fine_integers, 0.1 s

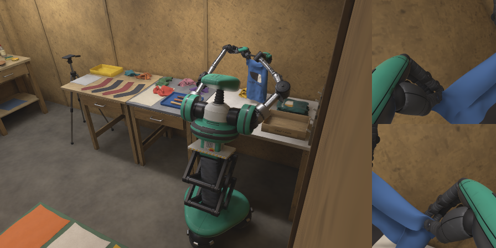R 704 -133 402, 53 -1 -85, 84 -12 52, 0, tips 16 38 124, 22 53 127, 5 52 126, -13 47 122, -28 49 109. L 771 14 404, 37 -38 -85, -67 53 -53, 0, tips 16 -44 123, 23 -54 127, 4 -51 126, -12 -47 122, -28 -49 110. Base. Camera -1394 -601 1164, 73 42 -53, 47 -88 -5
70408,-13343,40179,20362,17946,5714,0,1616,3755,12408,2176,5342,12651,460,5156,12580,-1256,4732,12194,-2766,4860,10876,77129,1424,40359,-12207,25816,-7778,0,1560,-4437,12288,2252,-5433,12680,426,-5143,12592,-1249,-4667,12171,-2764,-4887,10958,0,0,0

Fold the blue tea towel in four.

70479,-13734,40093,20424,17850,5696,0,1917,6755,10975,1903,3234,11693,476,4156,12024,-1253,4712,12185,-2774,4938,10918,77235,1554,40279,-12054,25880,-7695,0,1935,-6979,10904,1843,-3078,11618,426,-4218,12099,-1248,-4735,12169,-2754,-4942,10918,0,0,0
